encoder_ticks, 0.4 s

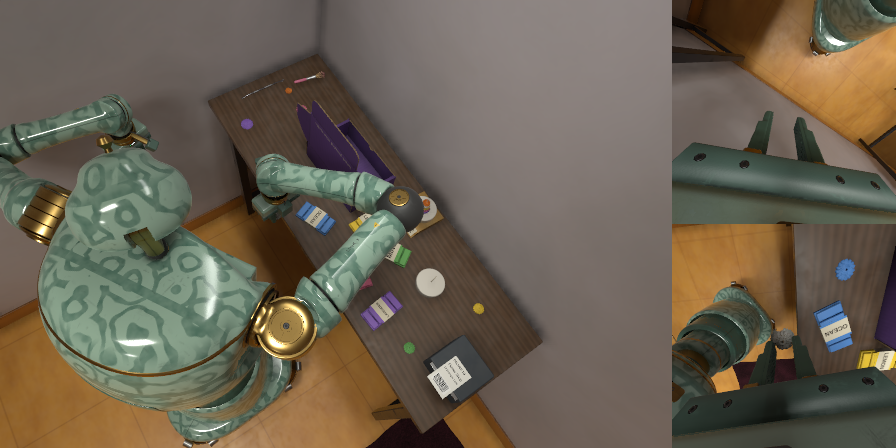R joints 105 22 -107 120 113 -88 58, 371 -56 110, 1 0 -100, 91 -42 1, 23. L joints 22 73 -22 129 110 -115 -19, 353 362 82, 0 1 -100, -98 18 1, 31. Torso joints 295. Base. Camera -59 -324 1200, 40 10 -91, 42 -91 8
3243,2304,829,3416,3330,1041,2708,23,2294,2881,1797,3512,3298,739,1832,31,295,0,0,2048

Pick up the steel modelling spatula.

3242,2305,829,3415,3329,1042,2705,17,2299,2878,1794,3510,3299,734,1835,31,295,4,0,2030
